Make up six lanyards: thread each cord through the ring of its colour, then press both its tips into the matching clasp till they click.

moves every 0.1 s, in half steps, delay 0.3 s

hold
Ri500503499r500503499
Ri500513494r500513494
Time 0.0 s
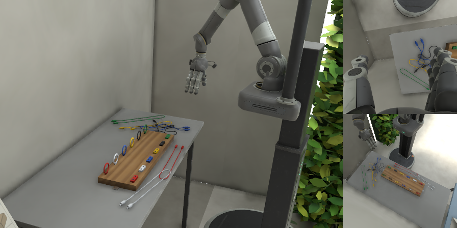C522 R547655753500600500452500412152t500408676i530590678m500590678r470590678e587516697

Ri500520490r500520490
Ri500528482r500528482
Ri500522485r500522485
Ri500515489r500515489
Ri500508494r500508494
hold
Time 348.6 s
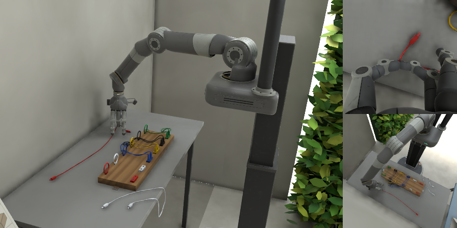C522 R436707714501600500510500400000t500490658i530595677m500507660r470594676e491575662

Rt500488501i500514490m500515501r500515489
Rt500494501i500510492m500507501
Rt500498500m500501500
Rr500502498
Rm500499500
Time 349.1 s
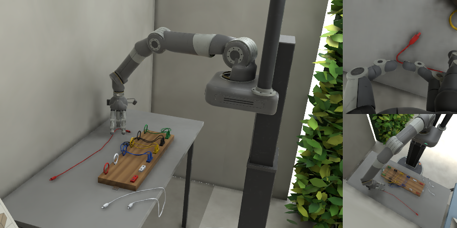C522 R435708715500600500510500400011t500482657i530616664m500516659r470618663e491575662

hold
R500494500
R500488500
R500478500r500503497
R500474498
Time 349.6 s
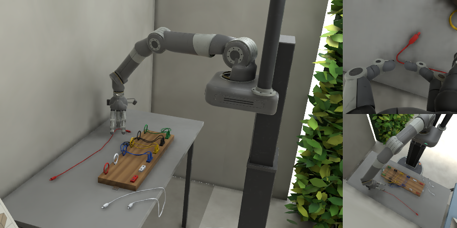C522 R435707715500600500510500400018t500478657i530625657m500520660r470623659e491575662

R498476500
R500484500
hold
hold
hold
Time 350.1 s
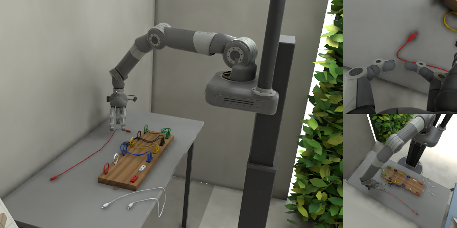C522 R435702714500600501510501400018t500478658i530625657m500520660r470622659e491570662

hold
hold
hold
hold
hold
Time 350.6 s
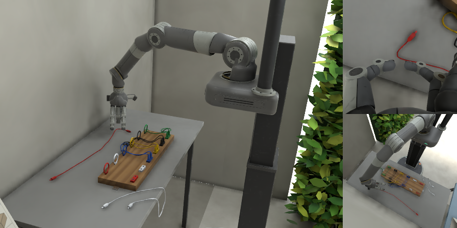C522 R435701714500600500510500400018t500478658i530625657m500520660r470622659e491569662

hold
hold
hold
hold
R502498499500502500500
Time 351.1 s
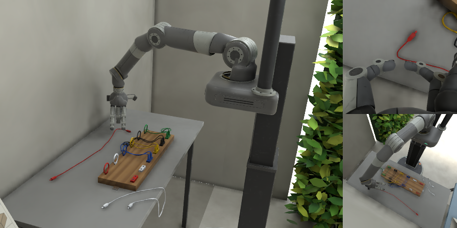C522 R435701715500600500510500400018t500478658i530625657m500520660r470622659e491569662

R507498497500504500500
R514498495500514500500e497486493
R518500494500524500500e495486488
R518502494500538500500e496488491
R518504494500548502500e493492488
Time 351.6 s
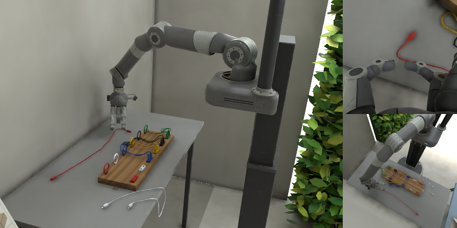C522 R436701714500600500508500400018t500478658i530625657m500520660r470622659e491568662

R518506494500552502500e493492486
R518508494500552500500e493498488
R518510494498542500500
R518512494498530500500
R515508497500518500500
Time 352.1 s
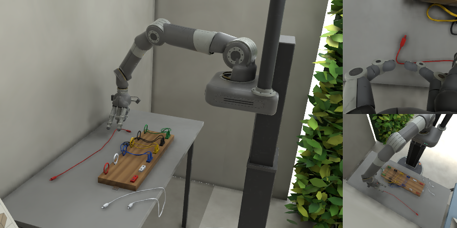C522 R441702713499600500470500405018t500478658i530625657m500520660r470622659e489565658

R509504498
R504502499
hold
hold
hold
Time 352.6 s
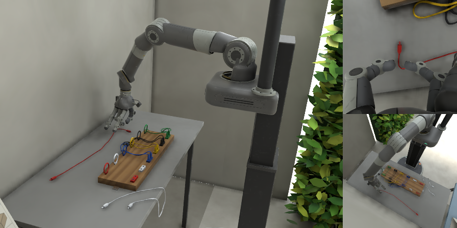C522 R445704711499600500447499415018t500478658i530625657m500520660r470622659e489565657

R500510500
R500522500500500498500
R502534500
R500538500
R502534500500502500500
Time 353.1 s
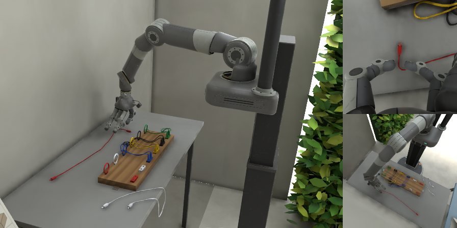C522 R445706711500600500447500415018t500478658i530625657m500520660r470622659e489566658

R500524500t500504500m500496500r500502498
R500514500t500505500
R500510500m500495500
Rt500504500m500495500
hold
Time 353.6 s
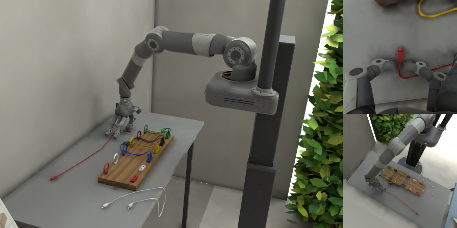C522 R445714712501600500446500416015t500479658i530625657m500518660r470622659e489574659

Rt500503501m500496501
Rt500503501m500496501
Rt500503501m500496501
Rt500504500m500495500
Rt500504500m500495500
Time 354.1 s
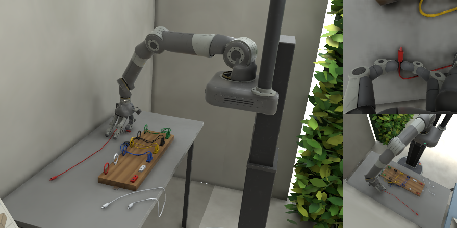C522 R445715712500600500446500416004t500484657i530625657m500512660r470622660e489575659

Rt500504500m500495500
Rt500504500m500495500
R500506498t500504497i500499501m500492495
R500502498t500514490i500494505m500477484r500499500
R500494498t500522483i500493506m500466471r500496503
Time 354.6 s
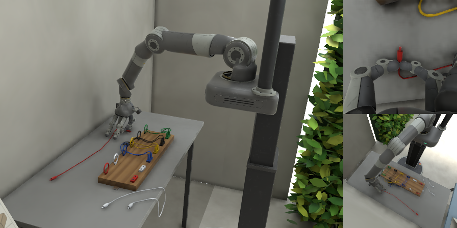C522 R445714712500600500446500416000t500487658i530625657m500508661r470621660e489575659

R500476500t500523483i500492506m500467471r500492506
R500462500t500519487i500492506m500471477r500492506
R500448500t500516489i500492506m500474481r500492505
R500444498t500513492i500492505m500479486r500495503e497452485
R500454500t500512493i500492505m500480487r500499501
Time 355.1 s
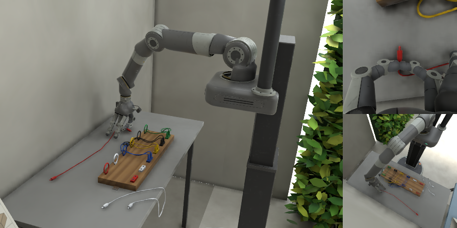C522 R445712712500600500446500416000t500489657i530618662m500506659r470614666e489572659

R500470500t500513492i500492505m500479486r500504498
R500484500i500492505m500478485
Rt500512493i500492505m500482488
Ri500491504
Ri500493503
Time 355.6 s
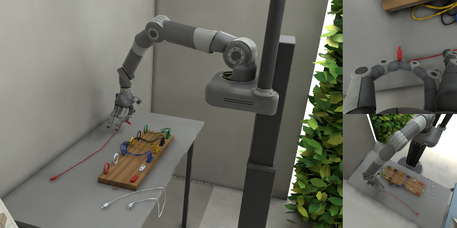C522 R445700712500600500447500415000t500489657i530606671m500506660r470604673e489561656

hold
R505500505500498500500i500498501
R511498513500496500500
R523496524500494500500
R535494535500490500500
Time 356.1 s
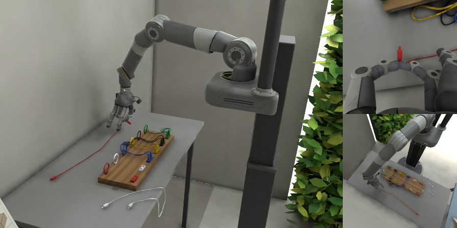C522 R445700712500600500447500415000t500489657i530595676m500506660r470606671e489561656

R547490546500488500500
R555488554500486500500t500513492m500480486
R560490559500484500500t500515490m500476483
R561490562500484500500t500518488m500473479e532490540
R561490562500484500500t500520486m500470476
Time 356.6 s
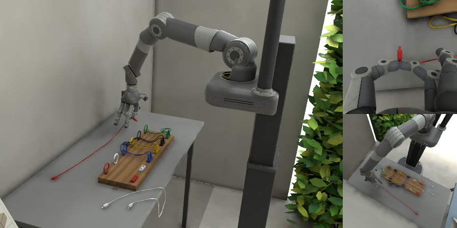C522 R453698719501600500453500412000t500489657i530594676m500506660r470606671e493559662

R562490558500484500500t500522484m500467472
R566492559500484500500t500524482m500464468
R567496557500484500500
R567498555500486500500t500522483m500465470
R567498555500486500500t500520485i500501499m500467473r500501499e561496554
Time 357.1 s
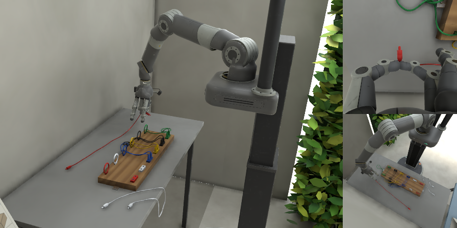C522 R470695736500600500468500405000t500490657i530594676m500506659r470606671e502556675

R568500553500486500500i500502499m500467474r500502499e578496562
R570500553502486500500t500521484i500503499m500467473e581498558
R568498553502486500500t500522484i500503499m500466472r500499500e575502548
R562498550500486500500t500522483m500466471r500500499e570508541
R554500541500488500500m500465470r500500499e562512535
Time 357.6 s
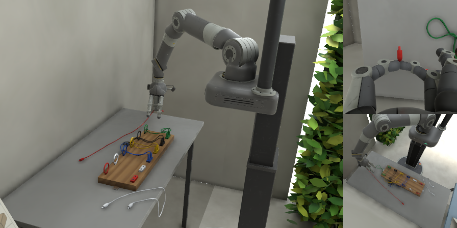C522 R491695753500600500483500401000t500489658i530595676m500507660r470608670e518555689

R545500535500490500500t500523482r500496502e549512526
R530500521i500499500m500464469r500492504e535510518
R516500512500498500500t500522483i500498501m500465471r500492505
R507500506t500521484i500497501m500467472r500493504
Rt500519487i500493503m500471478r500491504
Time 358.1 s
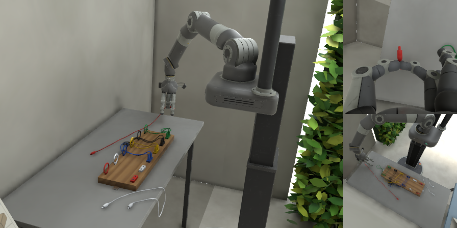C522 R506695765500600500495500400000t500489658i530598675m500507660r470605671e536557700

R500500500t500516489i500491503m500475482r500493503
R500498500t500513492i500494502m500479487
Ri500500501r500497501
Ri500504499m500479486r500499500
R500500500500498500500t500514490i500504499m500478485r500501499
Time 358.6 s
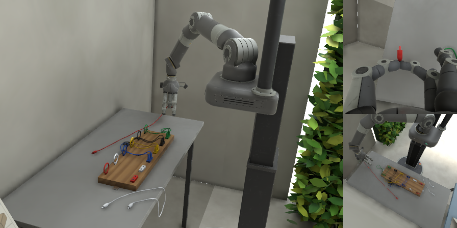C522 R507695766500600500495500400000t500489659i530590678m500507661r470593677e539558701

Rt500515490m500477484
Rt500515489i500502499m500477483r500502499
Rm500476483
Rr500501500
hold
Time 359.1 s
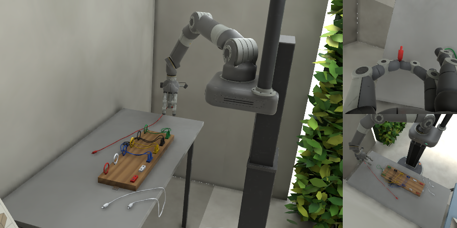C522 R507695766500600500496500400000t500489659i530593677m500507661r470593677e539558701

hold
R489498493
R476496482
R454494467
R435494454
R419494442499502498500
R410494436499504496500
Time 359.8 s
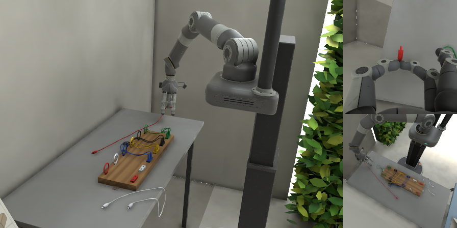C522 R506695765500600500496500400000t500489659i530594677m500507661r470594677e537557700

R408496429499504494500
R411496425499504494500t500518487m500473479
R416496421499504494500t500520485i500501500m500470476
R423496416499504496500t500522483m500467472
R429498409499504496500t500524481m500464468
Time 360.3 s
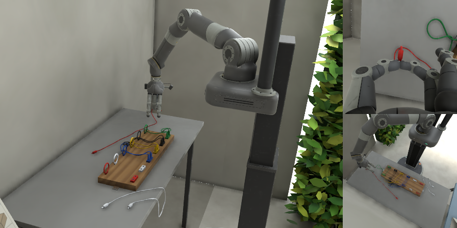C522 R483693748503600500494500400000t500489659i530594677m500507661r470594677e522554692

R436496407499504494500t500526479m500462465
R441496400499506494500
R446496399499506494500e449488437
R453496396497504493500
R455496393497504493500
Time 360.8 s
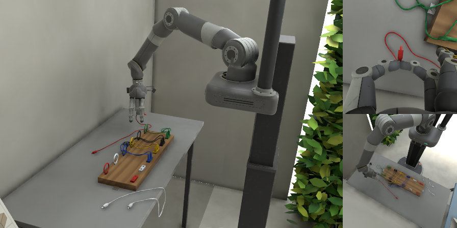C522 R462692724508600499490500401000t500489659i530595677m500507661r470594677e506552678

R460498392499504494500
R462498390499504496500t500524481i500499500m500464469
R465496389497504495500t500526479m500462465
R466496391497504493500t500524481m500464469
R466500391497504493500i500499500r500499500
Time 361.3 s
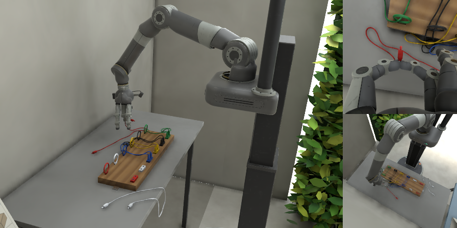C522 R450691698514599498485500401000t500489659i530595677m500507661r470594677e494548661

R467502389497506493500e472506434
R469502388497506493500t500521484m500467473
R471504388499504494500t500524481i500501500m500464469
R470506390499504496500t500526479m500462465r500501500
R473508389497504495500
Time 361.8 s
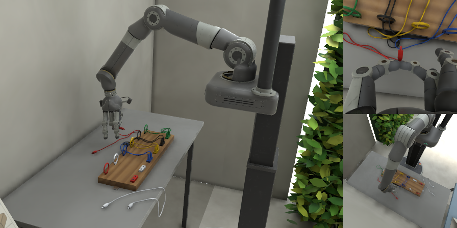C522 R439691664519598496480500402000t500489659i530593677m500507661r470593677e486548643

R475512389497504495500
R477514390497504495500
R479516388497506495500
R481518389499506496500
R481518391499504496500
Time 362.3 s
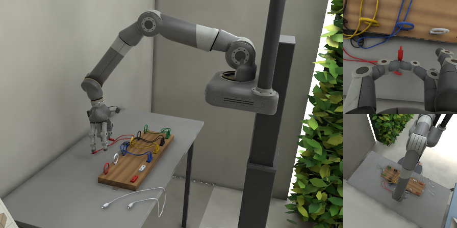C522 R432693633525597494476500403000t500489659i530594677m500507661r470594677e481553627

R482518393
R485518406498500500500
R487514423498500500500e497534452
R492508449t500524480m500463467e500520465
R497506470t500522483i500496501m500466472r500496501
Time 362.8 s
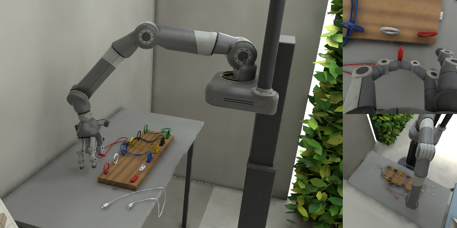C522 R426698602528596492472500404000t500489659i530594677m500507661r470594677e478563611

R499502487t500519486i500494502m500470477r500493503
Rt500516489i500493502m500475482r500493503
Rt500513491i500497501m500478486r500497501
Ri500502499r500502499
Ri500505499m500478485r500505498
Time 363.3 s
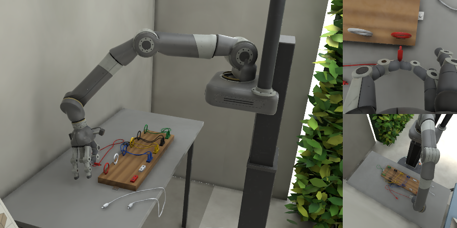C522 R424700589529595491472500404000t500489659i530591678m500507661r470591678e478568603

R506502499501502502500t500514490i500505498r500505498
R513504497503502507500r500504498
R524504493504502509500i500502499
R529502490504502509500r500502499
R531504491503502507500
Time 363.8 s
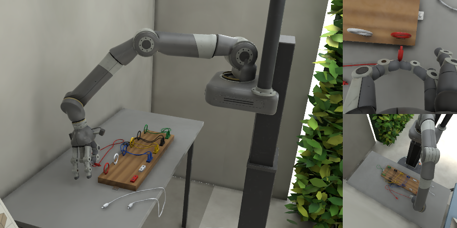C522 R425700588528596491472500404000t500489660i530592678m500507662r470591678e478567603

R529504492
R529504492
R527504492
R520508494
R513512497
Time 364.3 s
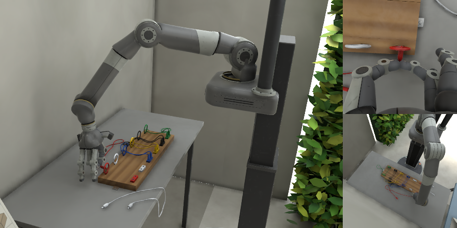C522 R432702586521597493470500405000t500489659i530594676m500507662r470594676e479558600

R509514498
R502510499i500501500m500479485r500501500
Rt500508493i500508496m500486490r500508496
Rt500498497i500517491m500501496r500517491
R500500500t500491498i500522486m500511498r500522487
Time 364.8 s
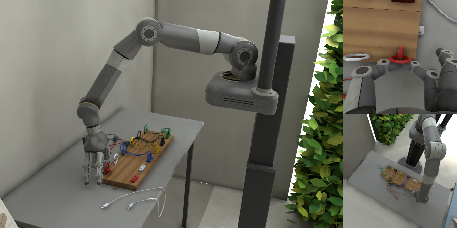C522 R437704585522597493470500405000t500489659i530594676m500507662r470594676e479557600

Rt500490499i500520486m500513499r500521486
Rt500491500i500515488m500512501r500515488
Rt500495500i500509493m500505501r500509492
Rt500499500r500505496
Ri500503498
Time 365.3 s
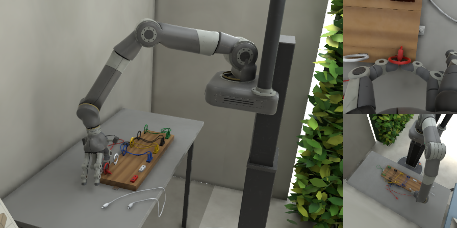C522 R437705585522597493470500405008t500483658i530615664m500515659r470616664e479558600

hold
hold
hold
hold
hold
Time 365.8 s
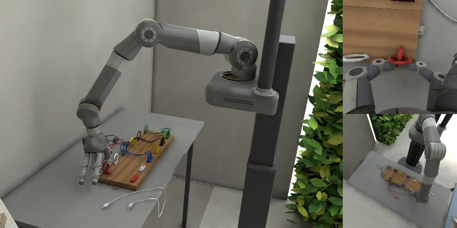C522 R437705585522597493470500405018t500478658i530625657m500520660r470626656e479558600

R500494502
R500486502500500502500
R498474501496500507500
R498466501494500515500
R498464501491500520500
R504466499489500522500
R517472496492500517500
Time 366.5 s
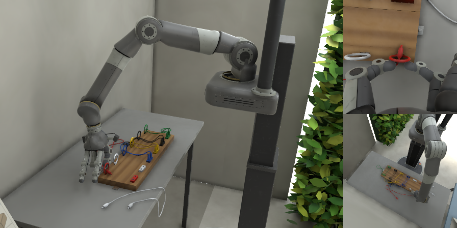C522 R436702585519598492470498405018t500479658i530625656m500520660r470625657e480554601

R531484491496502509500
R536500488503502507500
R531512489507502506500
R520518492509502506500
R509518498509500506500
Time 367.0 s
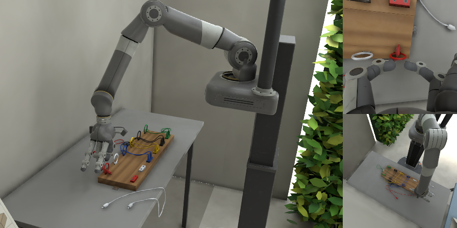C522 R439694584503599485471487405018t500479658i530625656m500520660r470625657e484539607

R501512502505500503500
R500504500
hold
hold
R500508500502500500500
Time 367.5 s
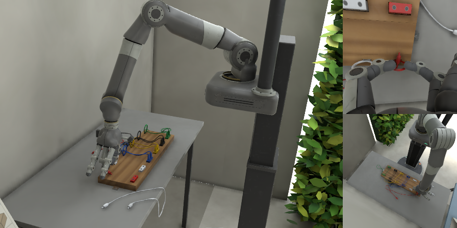C522 R444698582498600492470491405018t500479658i530625656m500520660r470625657e485539599

R498518500
R498528500504500499500
R496534501504500499500
R498534500
R498526500502500500500
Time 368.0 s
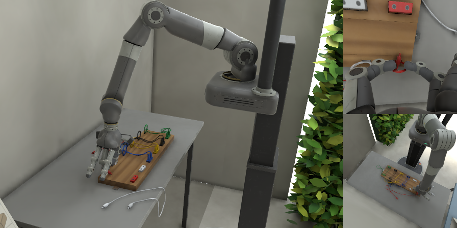C522 R444699582498600493470492405018t500479658i530625656m500520660r470625657e484541598

R500516500
R500508500
R500504500
R500504500
Rt500503501m500496500
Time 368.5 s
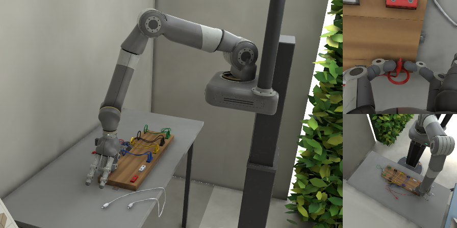C522 R443707582498600495470495405017t500479657i530625656m500520660r470625657e482548595

Rt500503501m500495500
Rt500503501m500495500
Rt500503501m500496500
Rt500503501
Rt500499500i500499501m500498499
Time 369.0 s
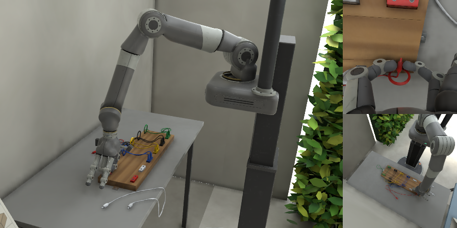C522 R443708583498600496470495405012t500481657i530625656m500516660r470625657e482548594

Rt500502499i500496503m500493496r500497503
Rt500505497i500493506m500488493r500493506
Rt500507496i500493506m500487492r500491508
Rt500508497i500492506m500487494r500492507
Ri500492506m500488494r500492506
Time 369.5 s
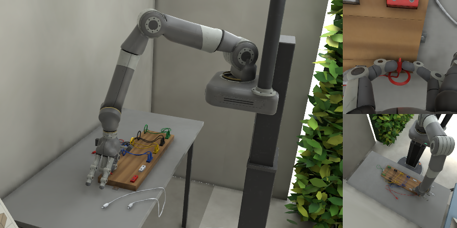C522 R443708583498600496470495405007t500482657i530623659m500513660r470624658e482548594

R500494500i500492506r500492506
R504488499498500501500i500492505r500494504
R515482497t500506497i500492505
R530480495496500499500t500505498i500492505m500490495
R542488487494500499500i500492505m500491495r500497502
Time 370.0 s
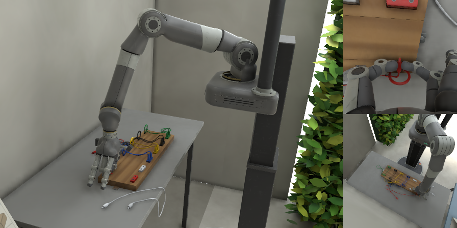C522 R443707582498600495470495405005t500483656i530613667m500512659r470610669e482548595

R551500485491500496500t500504498i500493504r500496503
R551508485484498490500m500492496
R544512488478498489500r500499500
R533510491480498489500t500503498i500498501m500493496r500502498
R520506492485498492500t500503499m500495497r500503498
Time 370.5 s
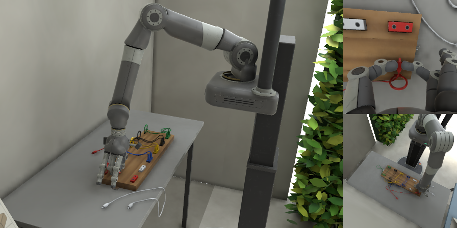C522 R454705579500599489470489405006t500483657i530600674m500512660r470606672e483542599

R510504494t500501500i500499500m500498499r500501500
Rt500499500i500501500m500501500
Rt500498500m500502500
Rt500496500m500503500
Rt500496500m500504500
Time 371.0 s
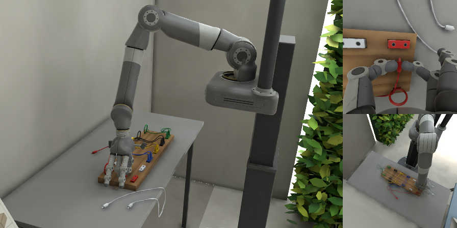C522 R460707577507597477471480407007t500483657i530598675m500513660r470607671e481546615

Ri500501499r500501500
Rt500499500i500511493m500503500r500509494
Ri500517489r500512491
Rt500500501i500519487r500510493
Ri500513490
